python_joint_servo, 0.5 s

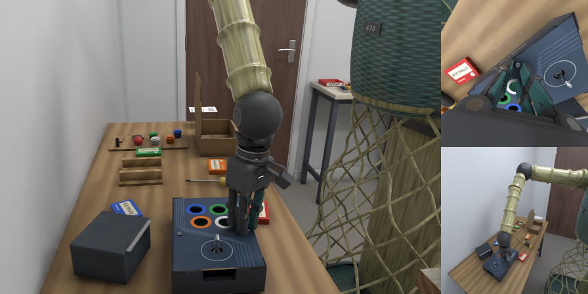R joints 104 -9 43 93 -76 -47 159, 625 195 81, 3 -8 -100, 93 37 0, 17. Torso joints 816. Base. Camera 894 747 495, -33 -86 -38, -94 35 3
arm.servo_j([1.814, -0.155, 0.758, 1.622, -1.319, -0.812, 2.768])
arm.gripper.move(0.017)
torso.move(0.816)
base.move(0.000, 0.000, 0.000)

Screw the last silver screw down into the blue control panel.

arm.servo_j([1.781, -0.115, 0.807, 1.625, -1.428, -0.826, 2.083])
